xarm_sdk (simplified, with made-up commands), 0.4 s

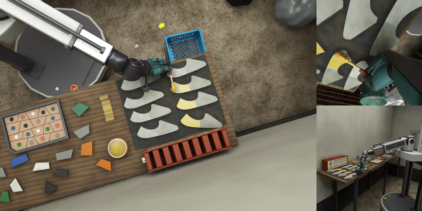R 723 90 850, 74 58 -33, -38 -4 -92, 6, tips 14 36 122, 21 57 122, 4 56 123, -13 55 120, -27 53 107. Base. Camera 810 -178 2144, -4 8 -100, 90 44 0
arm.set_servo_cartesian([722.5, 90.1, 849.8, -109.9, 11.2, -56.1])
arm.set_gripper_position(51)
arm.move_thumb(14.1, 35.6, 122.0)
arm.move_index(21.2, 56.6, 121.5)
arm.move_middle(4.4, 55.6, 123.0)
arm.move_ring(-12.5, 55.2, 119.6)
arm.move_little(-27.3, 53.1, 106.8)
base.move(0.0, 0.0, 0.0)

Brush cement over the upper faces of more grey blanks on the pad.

arm.set_servo_cartesian([760.6, 126.2, 849.5, -110.1, 11.2, -56.1])
arm.set_gripper_position(0)
arm.move_thumb(15.7, 53.4, 115.0)
arm.move_index(20.9, 51.4, 119.5)
arm.move_middle(4.7, 50.3, 120.8)
arm.move_ring(-12.7, 51.8, 118.6)
arm.move_little(-28.0, 53.6, 106.9)
